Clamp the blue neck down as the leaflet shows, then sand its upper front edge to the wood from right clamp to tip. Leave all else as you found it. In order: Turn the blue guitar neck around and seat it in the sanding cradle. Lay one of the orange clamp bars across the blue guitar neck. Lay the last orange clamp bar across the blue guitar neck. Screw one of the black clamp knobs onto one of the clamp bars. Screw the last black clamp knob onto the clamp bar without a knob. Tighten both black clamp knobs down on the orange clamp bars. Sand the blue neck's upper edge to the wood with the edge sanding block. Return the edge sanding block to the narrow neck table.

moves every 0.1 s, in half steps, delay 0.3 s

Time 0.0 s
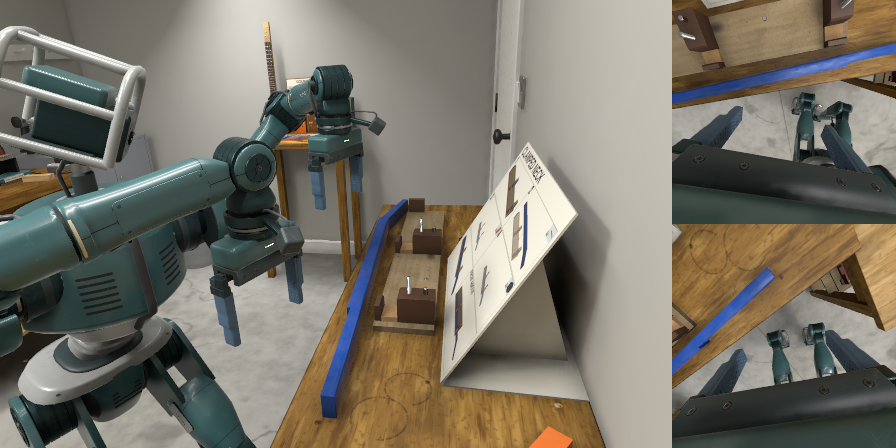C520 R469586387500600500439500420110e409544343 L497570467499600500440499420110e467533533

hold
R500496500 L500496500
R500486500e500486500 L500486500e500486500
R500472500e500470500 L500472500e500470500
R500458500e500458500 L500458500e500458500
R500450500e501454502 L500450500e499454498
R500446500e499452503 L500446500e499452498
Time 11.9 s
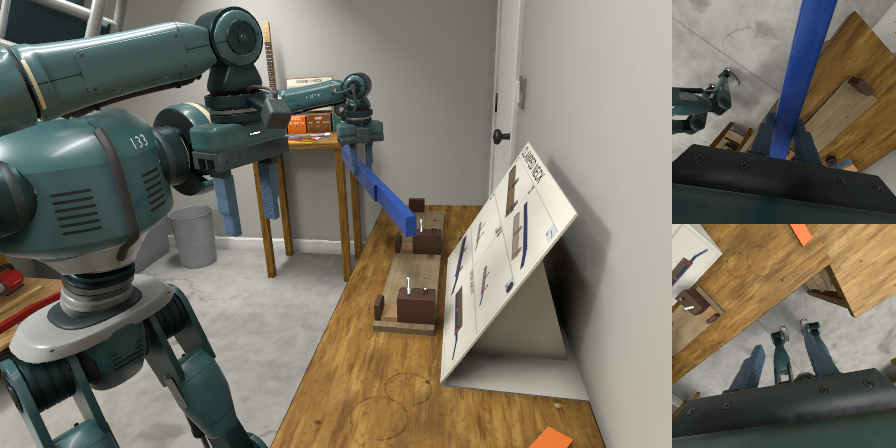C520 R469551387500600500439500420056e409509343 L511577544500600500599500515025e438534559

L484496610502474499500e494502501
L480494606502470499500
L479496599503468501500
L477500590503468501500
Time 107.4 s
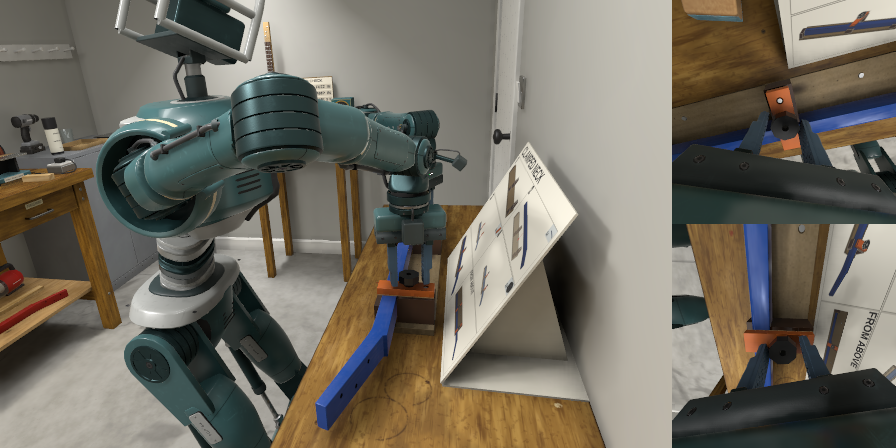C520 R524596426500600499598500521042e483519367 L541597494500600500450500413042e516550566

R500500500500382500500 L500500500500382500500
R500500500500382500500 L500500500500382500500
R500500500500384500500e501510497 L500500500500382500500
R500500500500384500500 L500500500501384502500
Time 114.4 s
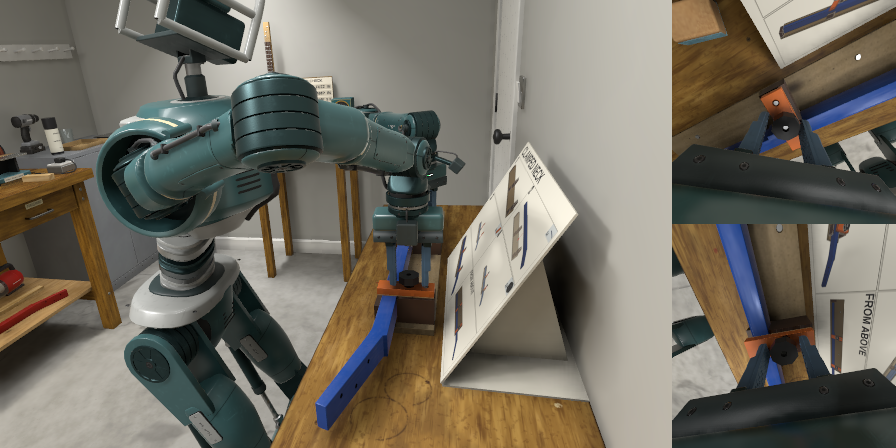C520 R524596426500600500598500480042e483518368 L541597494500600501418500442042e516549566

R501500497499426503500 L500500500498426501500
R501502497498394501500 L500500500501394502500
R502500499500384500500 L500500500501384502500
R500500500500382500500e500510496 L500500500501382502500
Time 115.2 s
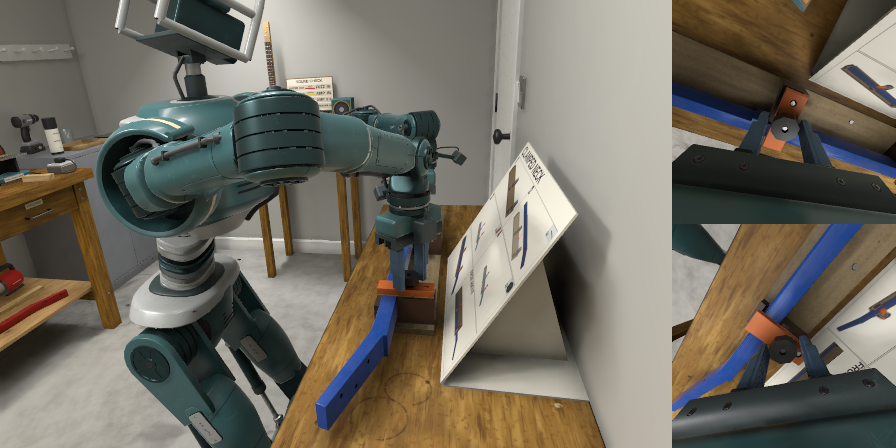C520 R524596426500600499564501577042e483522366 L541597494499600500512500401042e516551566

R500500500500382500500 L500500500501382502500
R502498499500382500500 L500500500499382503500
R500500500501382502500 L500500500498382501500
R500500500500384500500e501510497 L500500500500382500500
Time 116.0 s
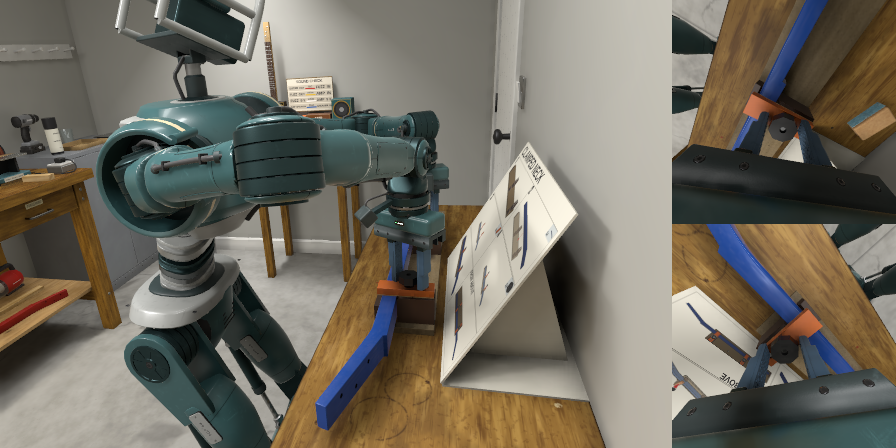C520 R524596426501600500422501563042e483526364 L541597494500600500599500514042e516553566

R500500500500382500500 L500500500500382500500
R500500500500384500500 L500500500501384502500
R500500500500382500500 L500500500501382502500
R500500500500382500500e500504500 L500500500500382500500e501498497
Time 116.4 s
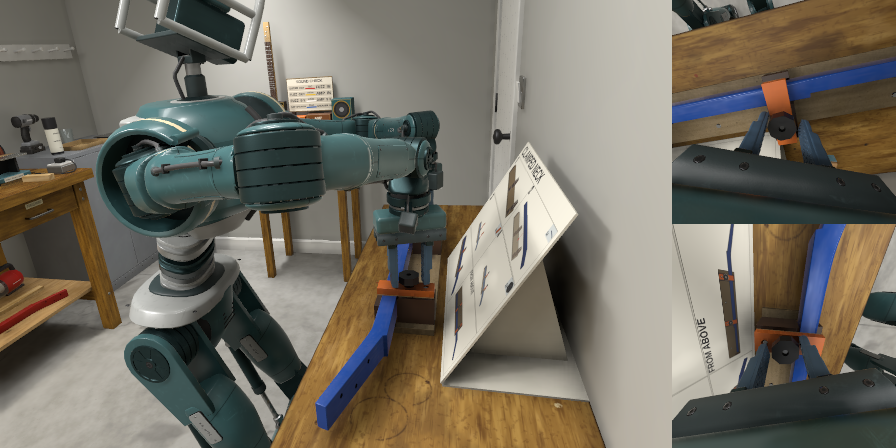C520 R524596426500600501404501473042e483528364 L541597494501600500546500589042e516555565

R500500500500382500500 L500500500500382500500
R500500500500382500500 L500500500501382502500
R500500500501382502500 L500500500501382502500
R500500500501382502500e503506503 L500500500501382502500
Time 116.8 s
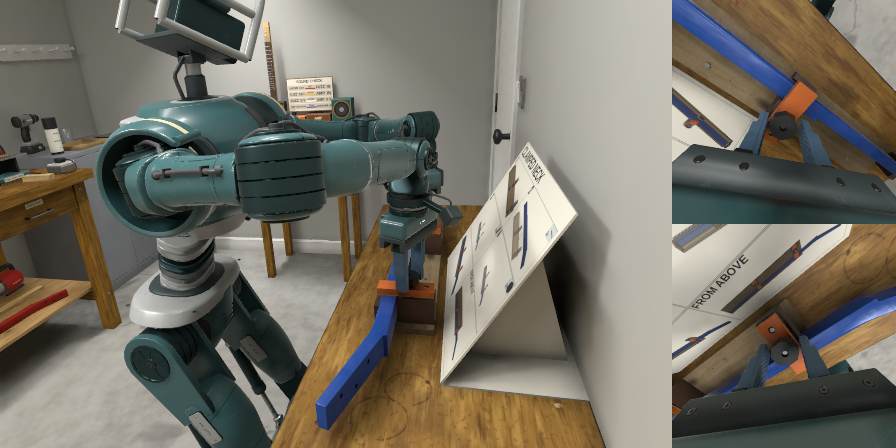C520 R524596426500600501447501415042e483530363 L541597494500600500474500597042e516555565

R500500500500382500460 L500500500500382500460
R498500501500412500460 L500500500500412500460
R498500501500458500460 L500500500500458500463
R500500500500490500466
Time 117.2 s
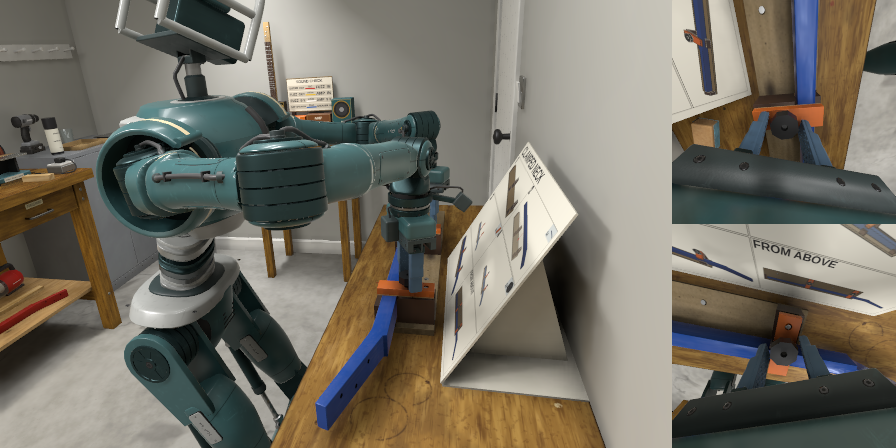C520 R524596426499600501539501408042e483532363 L541597494500600501406500535037e516557564

R502500499
R502500499500530500500 L502500499500530500500
R502500499500576500500e498488501 L502500499500576500500
R502500499499608498500 L502500499499608498500
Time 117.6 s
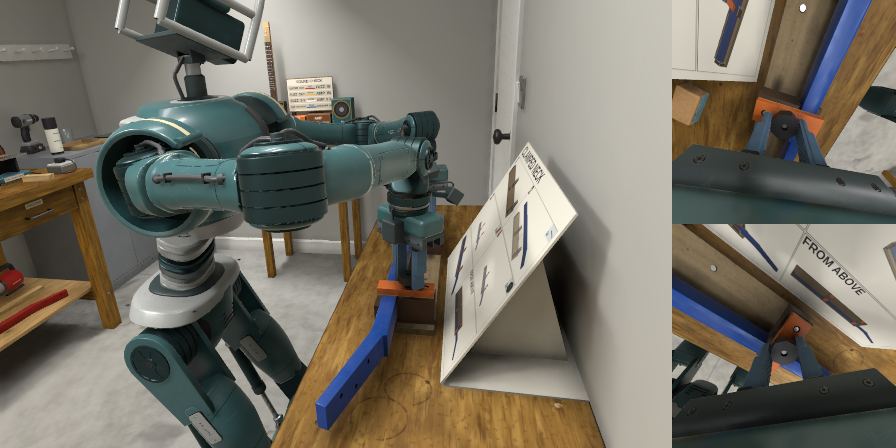C520 R524596426499600500555501417033e483532363 L541597494500600501401500516033e516557564

R502502499499616498500 L502500499499618498500
R502502499499618498500 L499500498499618498500
R502502499497618499500 L500500500499618498500
R502502499498618501500e502488504 L498500501500618500500
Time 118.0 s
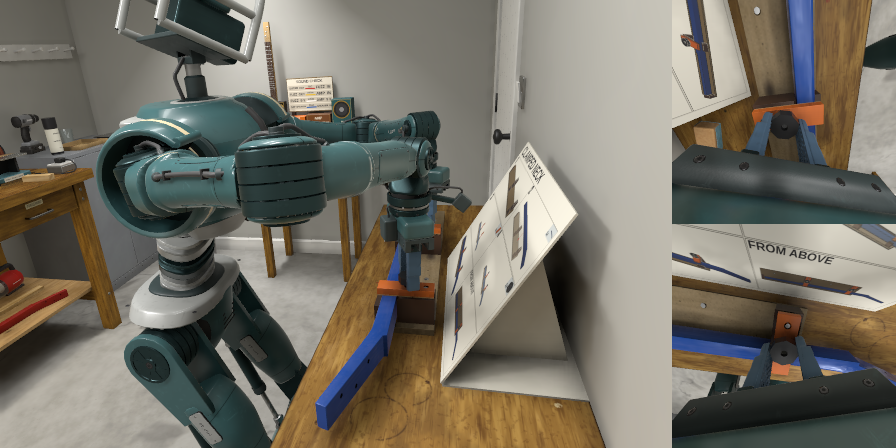C520 R524596426499600501493501400032e483531363 L542597494500600501432499574033e516556564

R503502501498618501500 L498500501500618500500
R503502501498618501500 L498500501500616500500
R503502501498620501500 L497500503500618500500
R503502501498620501500e503488507 L497500503500618500500
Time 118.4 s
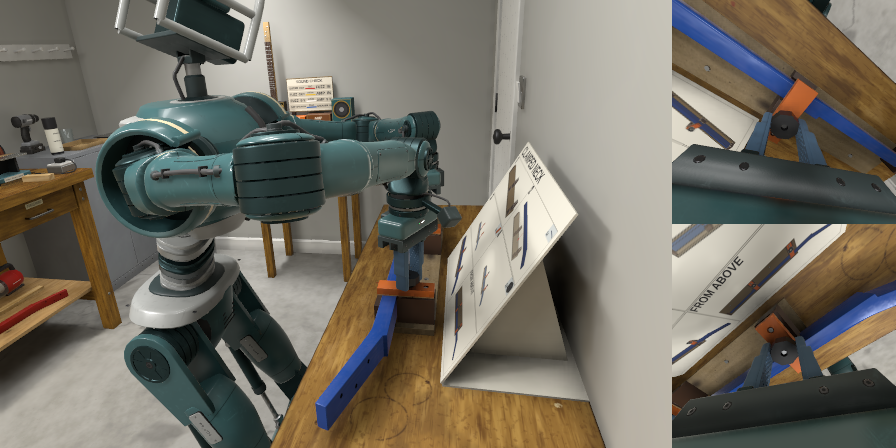C520 R524596426500600501421501439032e483529363 L542597494501600501510499599033e516555564

R503502501498618501500 L498500505500618500500
R503502501498618501500 L500500504500618500500
R503502501500618500500 L500500504500618500500
R503502501500618500500e501484506 L502500505499616498500
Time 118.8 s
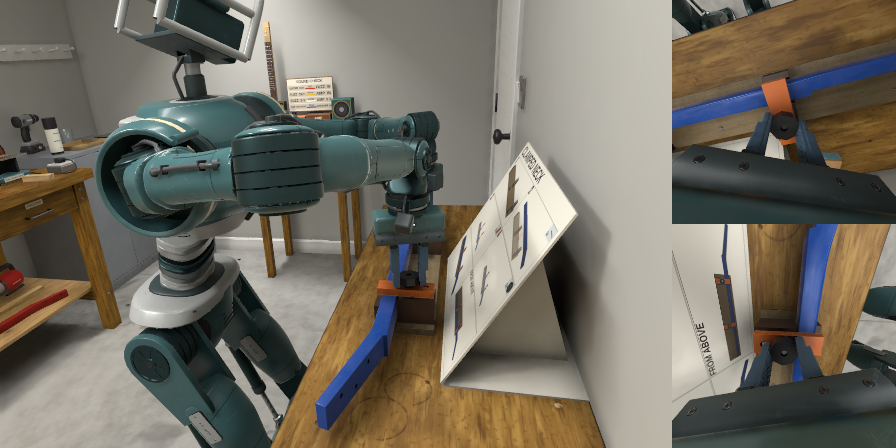C520 R524596426501600501400501508032e483528363 L541597494501600500574500567032e516554565

R504502500500618500500 L502500505499616498500e499486507
R504502500500620500500 L502500505499618498500
R504502500498620501500 L502500505499618498500
R504502500498620501500 L504500505499618498500
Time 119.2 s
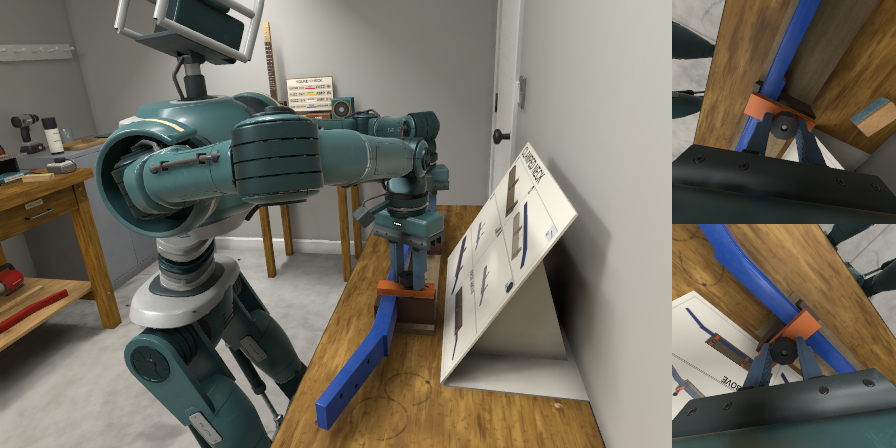C520 R524596426501600500448500586032e483525365 L541597493500600500598500479032e516552565

R504502500497620499500 L504500505498618496500
R501500502500496500500 L503502501500496500500
R503500501500448500500
hold
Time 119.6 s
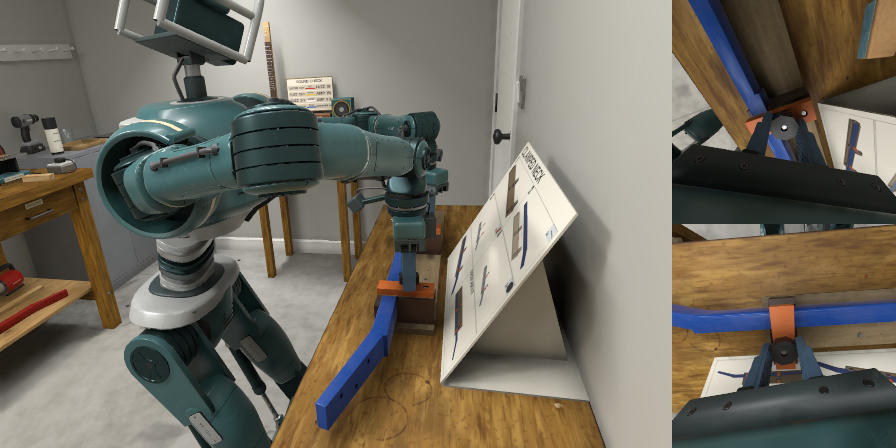C520 R523596426500600500519500598032e483524365 L541597494499600500558501419032e516551565

hold
hold
L501502502500542500500
L501502502500590500500
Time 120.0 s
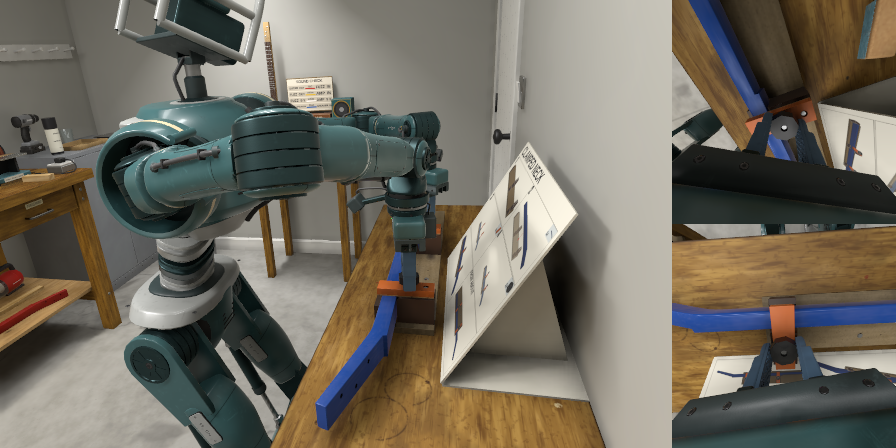C520 R523596426500600500508500600032e483525365 L541597494499600500567501425032e516552565

L503502501499616498500
R500500500500500500500 L500500500500482500500
hold
hold
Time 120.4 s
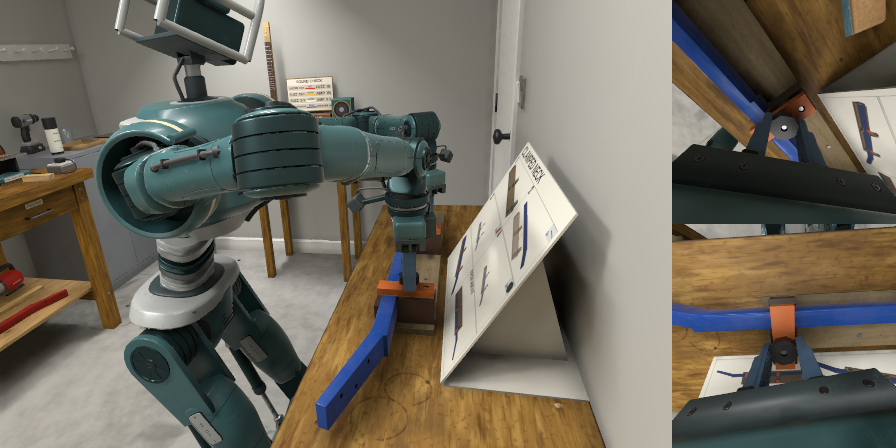C520 R523596426500600500507500600032e483525365 L541597494499600501534501406032e516551565

hold
hold
R500500500500512500500 L500500500500508500500
R500500500500524500500 L500500500500522500500
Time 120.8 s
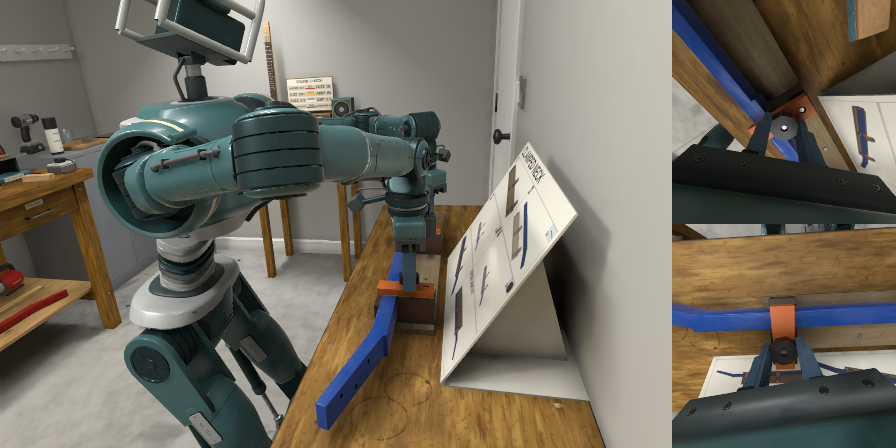C520 R523596426500600500507500600032e483525365 L541597494499600501549501413032e516552565

R500500500500532500500 L500500500500532500500
R500500500500534500500 L500500500500534500500
R500500500500534500500 L500500500500534500500
R500500500500534500500 L500500500500534500500
R500500500500534500500 L500500500500536500500
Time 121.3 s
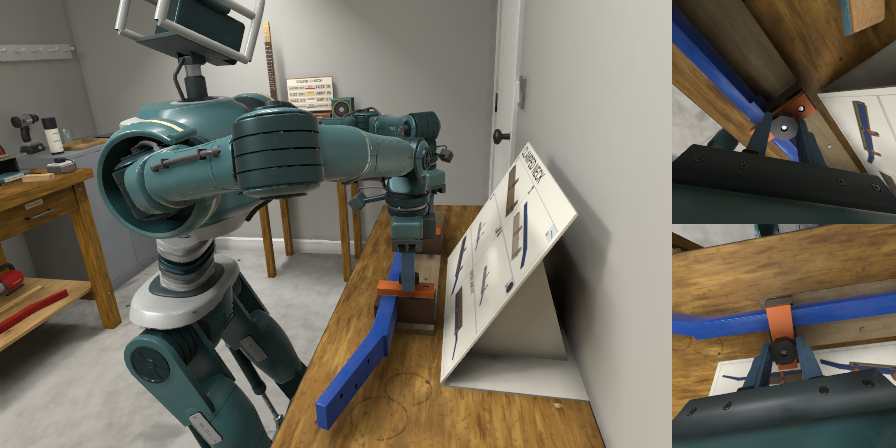C520 R523596426500600500519500598032e483525365 L541597494499600501540501408032e516552565

R500500500500532500500 L500500500500534500500
R500500500500522500500 L500500500500524500500
hold
hold
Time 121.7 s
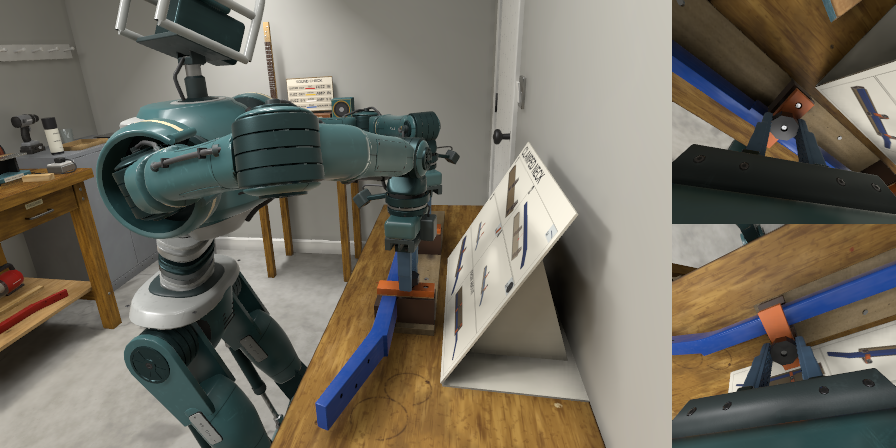C520 R524596426500600500540500592032e483524365 L541597494499600501519501402032e516551565

hold
hold
R500500500500504500521 L502500499500506500521
hold
hold
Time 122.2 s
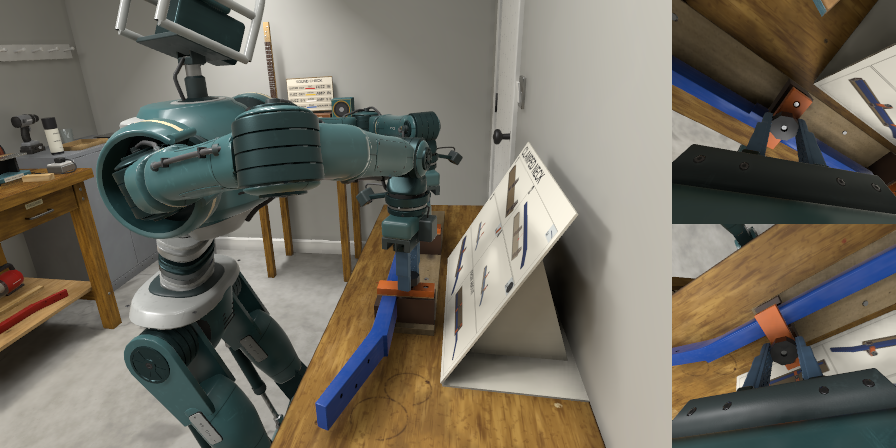C520 R524596426500600500547500588032e483524365 L541597494499600501511501401032e516551565

hold
hold
hold
hold
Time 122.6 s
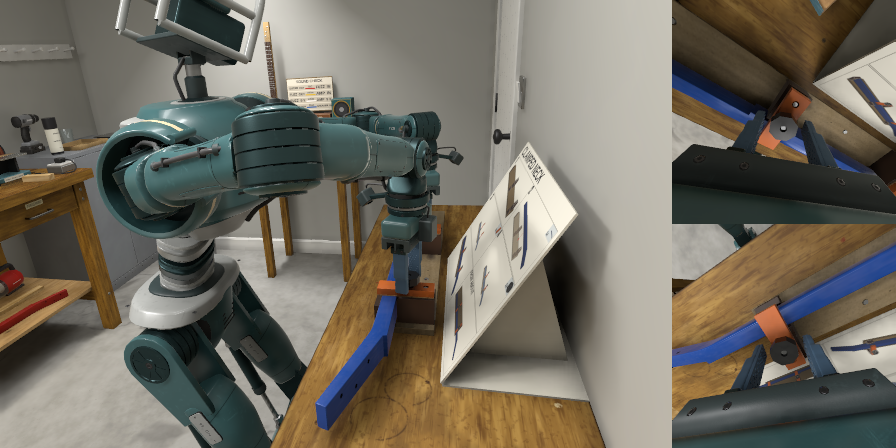C520 R524596426500600500549500587053e483524365 L541597494499600501509501400053e517551565

hold
hold
L498500501
hold
L498500501
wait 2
R503470501 L500472500
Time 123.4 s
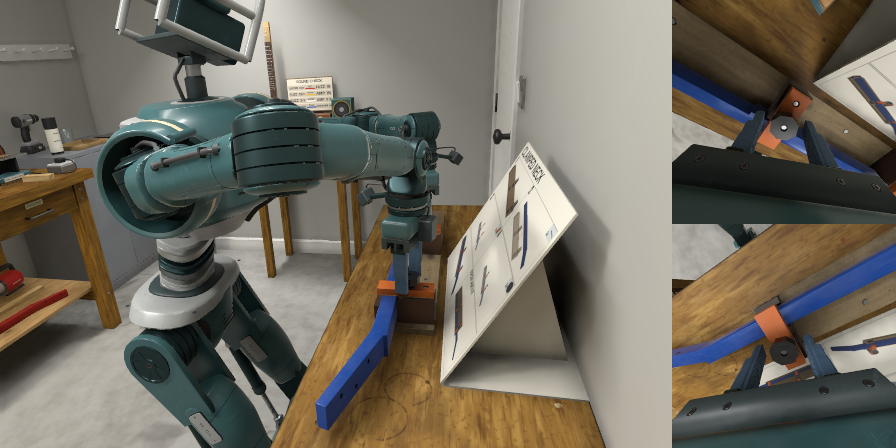C520 R524596426500600500549500587053e483524365 L541597494499600501509501400053e517551565

R506442504500496500509 L498446505
R521436512500472500500 L488438532
R535452524500448500500 L478450563
R545464532500430500500e529490540 L474462584
R549472535500424500500 L471470592500500500500
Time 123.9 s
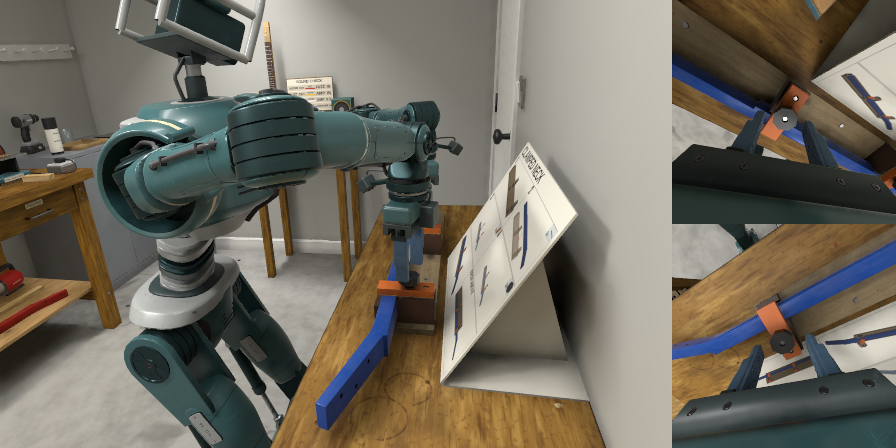C520 R524589426500600500546500589062e482522365 L540590495499600501509501400053e517549565

R549476535500422500500 L468476594
R549478531500422500500 L470478593
R548478518500422500500 L470478595
R541478499500422500500 L470476595
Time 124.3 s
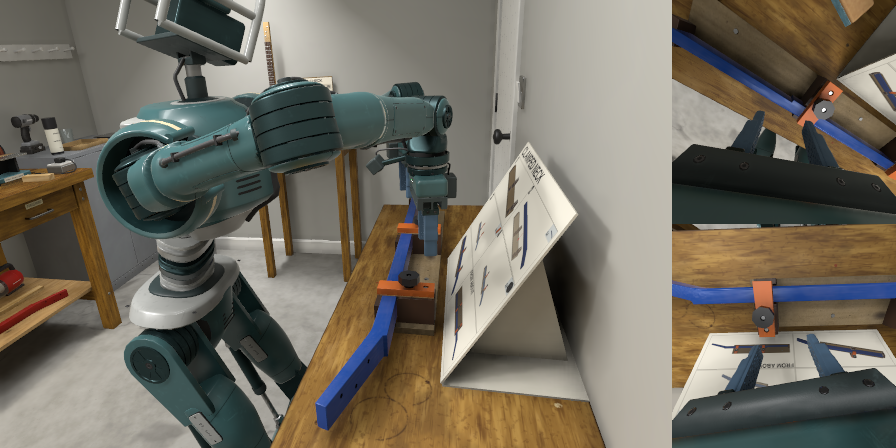C520 R534581433500600500498500600062e487520372 L535582512500600501509501400053e508546578

R520486471500422500500 L470476595
R498494452500424500500 L471478590
R490498450500436500500 L475480575
R491500460500452500500 L482486557
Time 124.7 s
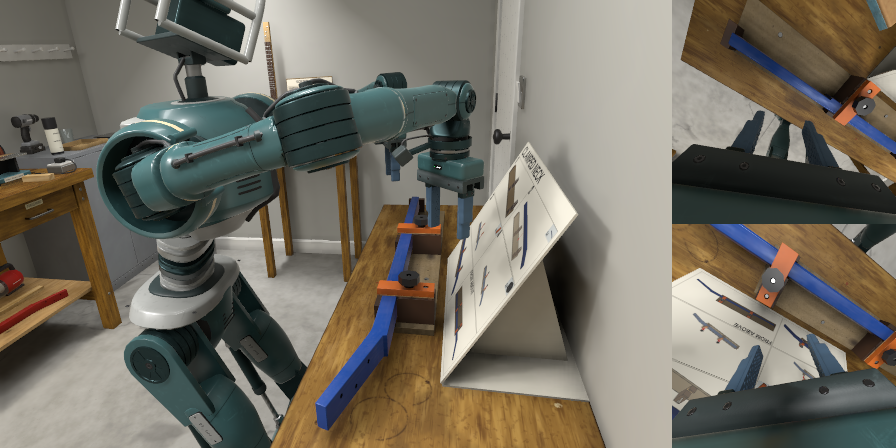C520 R543577434499600500439500580062e492522378 L528577535499600501509501400053e489543595

R495502478500474500500 L491492533
R497502493500490500500
R500500500
hold
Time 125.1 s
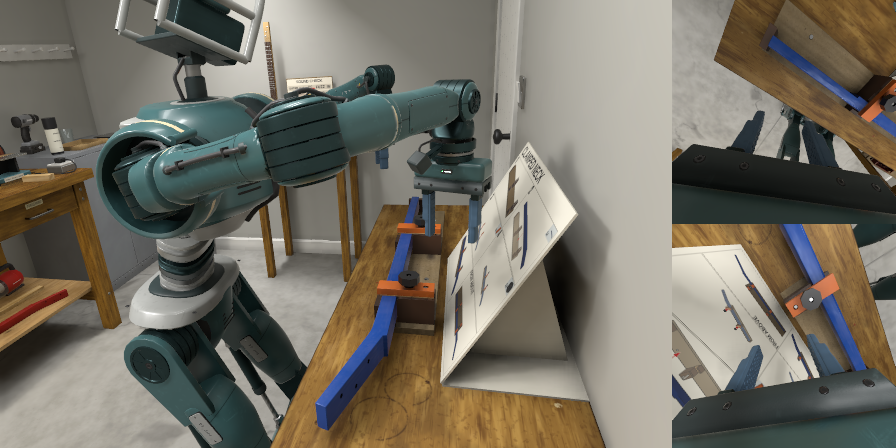C520 R541576426500600500416500554062e489523373 L525574547499600501509501400053e479542601

hold
B500502500
B501506500
B501510501
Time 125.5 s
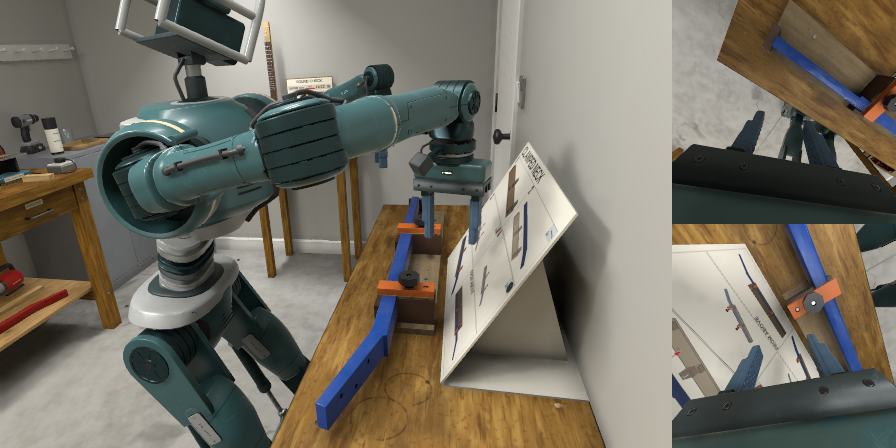C520 R541576426500600500415500553062e488524372 L524574547499600501509501400053e477542601

B501515501
B501519501
B502522501
B503526502
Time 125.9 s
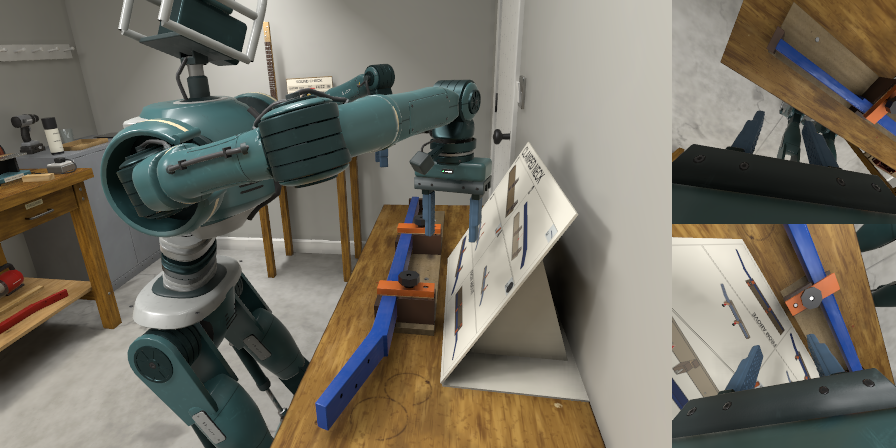C520 R542576428500600500415500553062e489524374 L525574550499600501509501400053e478542603

B503529502
B503532502
B503534502
B503536502
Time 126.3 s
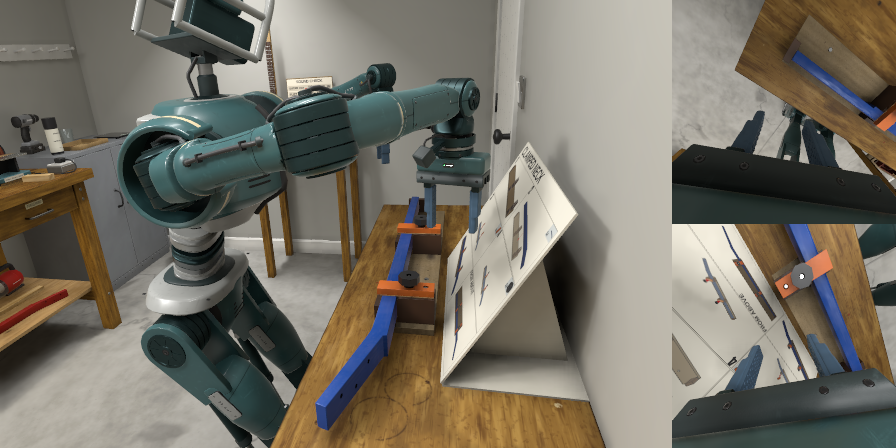C520 R545576438500600500415500552062e492524383 L527574560499600501509501400053e480542612

B503538502
B503539503
B504540503
B504540503
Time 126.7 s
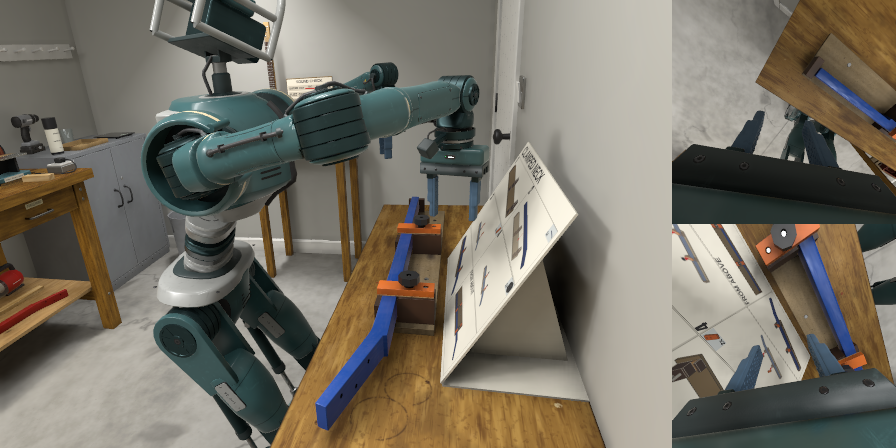C520 R549576453500600500414500552062e496524397 L531574575499600501510501400053e483542626

B504539502
B503538502
B503537502
B503536503
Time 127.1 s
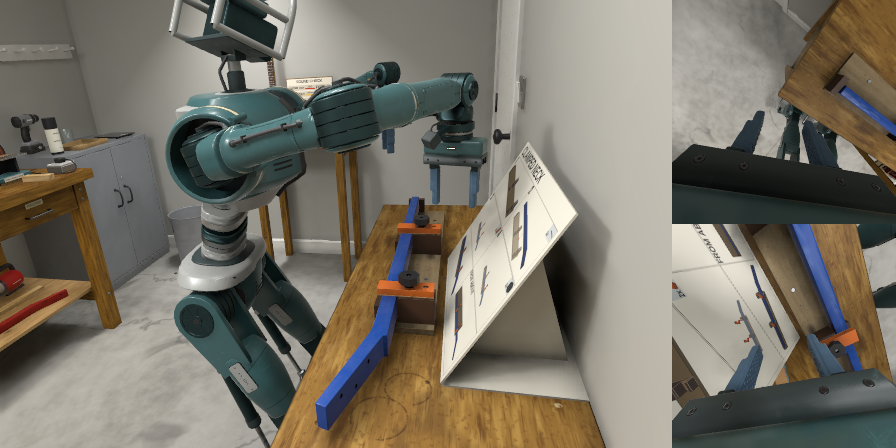C520 R553576470500600500414500551062e501524414 L534574592499600501511501401053e486542643

B503534502
B503531502
B502528502
B502525502
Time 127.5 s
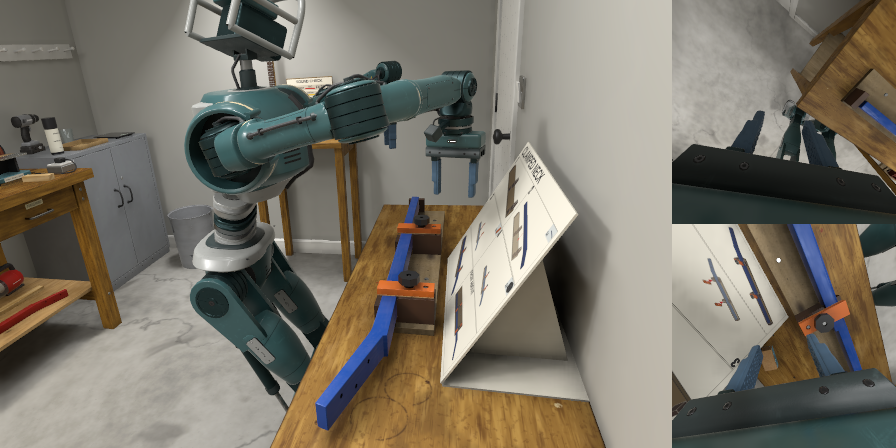C520 R557576486500600500414500550062e505524429 L537574607499600501511501401053e489542658

B502521501
B502517501
B501513501
B501509501
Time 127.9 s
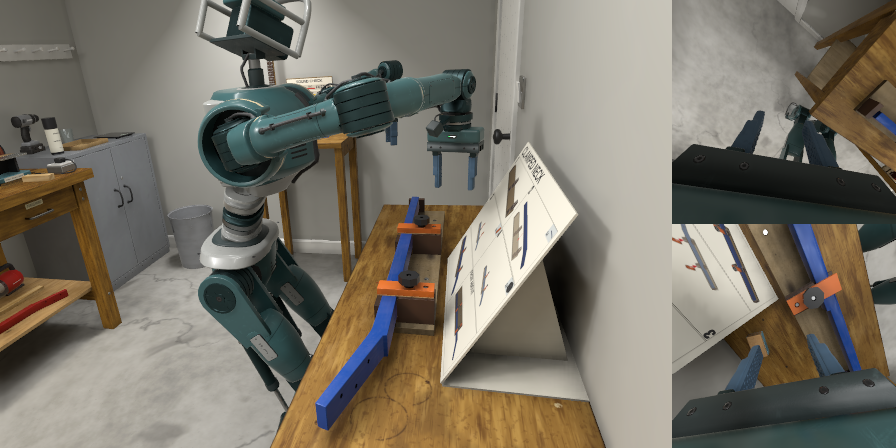C520 R560576498500600500413500550062e509524442 L540574619499600501512501401053e491542670

B500505500
hold
hold
hold
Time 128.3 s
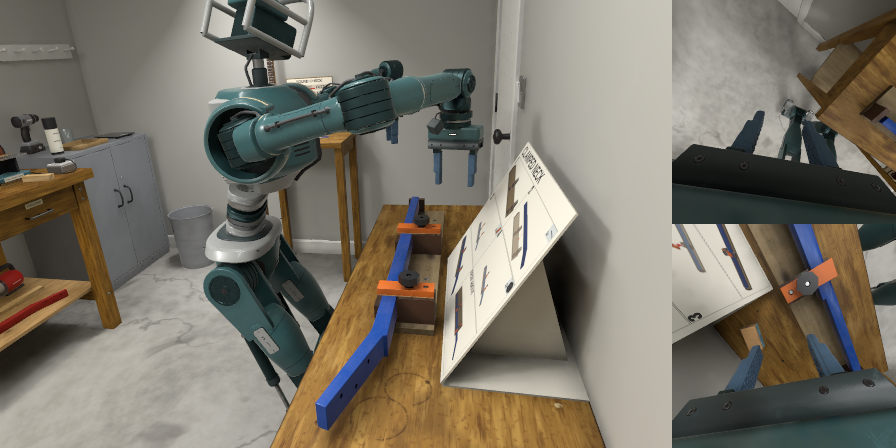C520 R561576503500600500413500550062e511524447 L541574624499600501512501401053e492542676

hold
R504504500
R520520495
R540538491
R559558489
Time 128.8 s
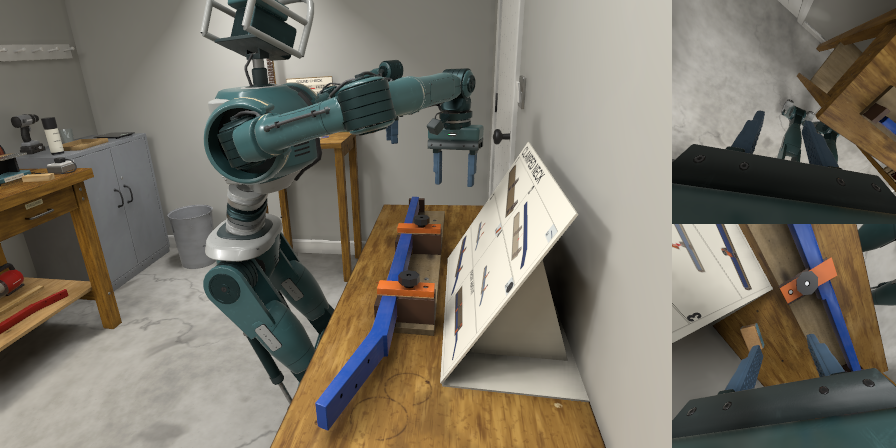C520 R561576503500600500413500550062e510524448 L541574624499600501512501401053e492542676

R569568486
R575574486499502498500
R575572486
R562560487
